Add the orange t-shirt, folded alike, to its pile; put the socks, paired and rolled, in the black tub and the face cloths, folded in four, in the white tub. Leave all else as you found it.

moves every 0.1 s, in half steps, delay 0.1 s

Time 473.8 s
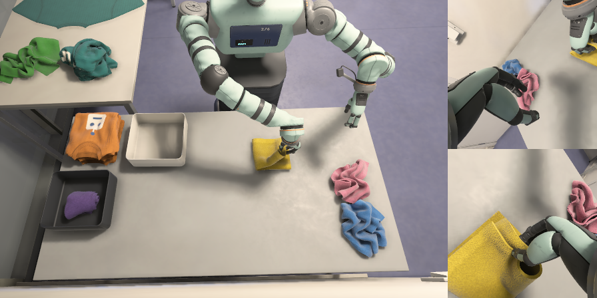C564 R552747368453588501588547500001t514534603i518547604m503548604e490672395 L605711382500600509507491599039t513486604i518435605m503435605e648710442

hold
hold
R499498503
R503506505
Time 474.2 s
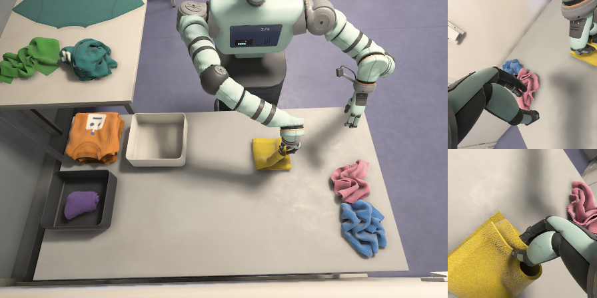C564 R552747368453588500588547500001t514534603i518547604m503548604e490672395 L605711382500600509507491599039t513486604i518435605m503435605e648710442

R506516506
R507518505
R507514505
R506508503
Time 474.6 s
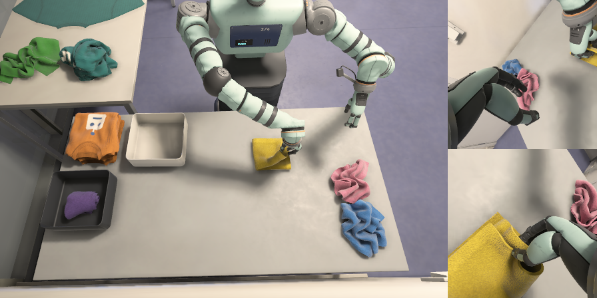C564 R554750368453588501588547500001t514534603i518547604m503548604e492674396 L605711382500600509507491599039t513486604i518435605m503435605e648710442

R505506504
hold
hold
hold
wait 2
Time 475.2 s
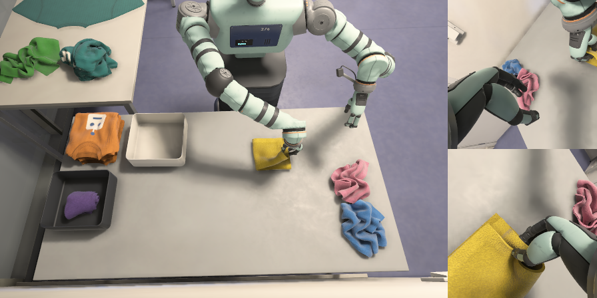C564 R555752369453588500588547500001t514534603i518547604m503548604e493676396 L605711382500600509507491599039t513486604i518435605m503435605e648710442

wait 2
R499496503t500511496i499492497m501496499
R501494502t500504499i499498499m500499500
R502494503t499495501i500503501m500504501
R502496503t499493501i500505501
R504496502t499488501i500509501m500509501
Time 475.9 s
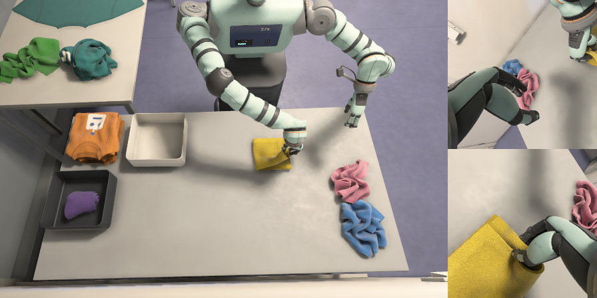C564 R556751369453588500588547500007t513531604i518549605m503550605e494676397 L605711382500600509507491599039t513486604i518435605m503435605e648710442

R506494503t499495500i500504500m500503500
R508494502499500498500t500494500i500505500m500505500e513500506
R513492502499500494500t500499500i500501500m500501500
R518492503500500493500t500496500i500503500m500503500
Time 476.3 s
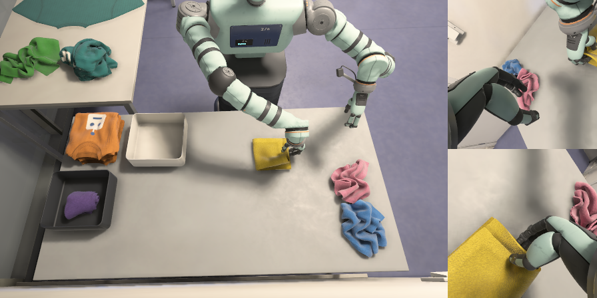C564 R558751369455589500589545500020t513523604i518556605m503556605e496676397 L605711382500600509507491599039t513486604i518435605m503435605e648710442

R523492503500500493500t500498500
R524490502500500493500t500497500i500503500m500503500
R523490503499500494500
R516488504498500492500t500498500i500502500m500502500
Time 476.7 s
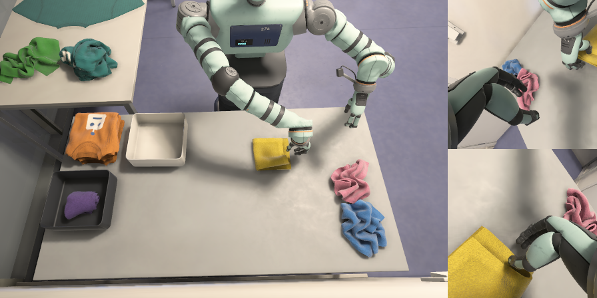C564 R564750369459591500591541500025t512521604i518558605m503559605e499677399 L605711382500600509507491599039t513486604i518435605m503435605e648710442

R510486501499500491500t500498500i500502500m500502500
R501482502500500488500t500498500i500502500m500502500
R498478504499500487500t500497500i500502500m500502500
R495470503500500484500i500502500m500502500
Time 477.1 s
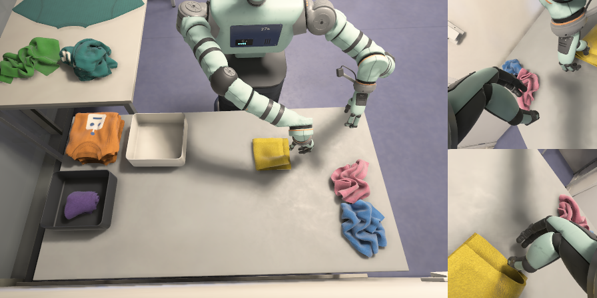C564 R566746369467594500594533500029t512519604i518560605m503561605e495675397 L605711382500600509507491599039t513486604i518435605m503435605e648710442

R492464502500500484500t500497500i500502500m500502500
R490460503501500486500i500502500m500502500
R492458502501500486500e470480492
R494472501
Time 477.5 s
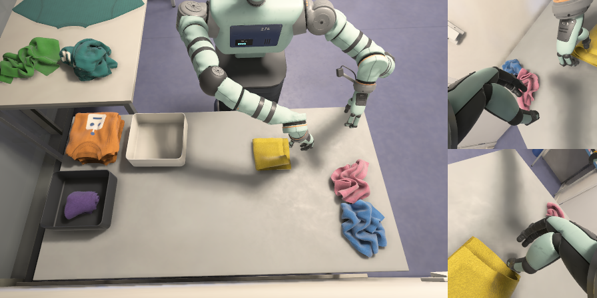C564 R565739369478598500598522500034t512516604i518563605m503563606e487671395 L605711382500600509507491599039t513486604i518435605m503435605e648710442

hold
hold
R498498504
hold
R494496501499500498500t501498500i500501500m500501500
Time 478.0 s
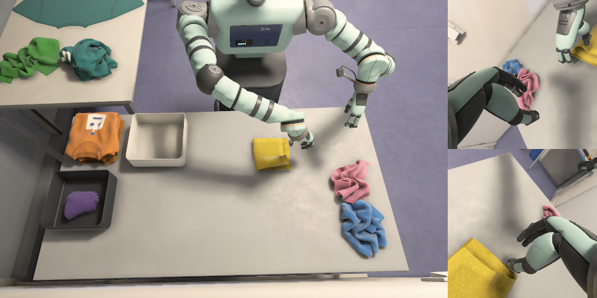C564 R565738369479598500598521500035t512516604i518563605m503563606e486670394 L605711382500600509507491599039t513486604i518435605m503435605e648710442

R480488502499500494500
R465482504500500488500t500498500i500502500m500502500
R457480502501500486500i500502500
R455482503501500486500t500498500i500503500m500502500
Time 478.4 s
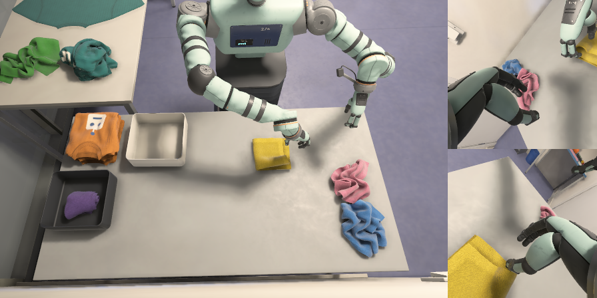C564 R559735369486599500599514500038t513514604i518565605m503565606e476668393 L605711382500600509507491599039t513486604i518435605m503435605e648710442

R457484502499500487500i500502500
R457488502499500487500t500498500i500502500m500502500
R457490502502500487500t500498500
R455494503502498487500t500498500i500502500m500502500e444512502
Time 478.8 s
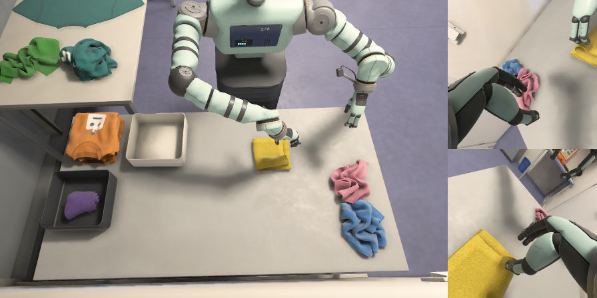C564 R550733369497600500600503499042t513512604i518567605m503567606e462669392 L605711382500600509507491599039t513486604i518435605m503435605e648710442

R454498501501498486500
R454500501500500484500
R454500501500500484500t500499500
R453502502500500484500t500499500i500501500m500501500
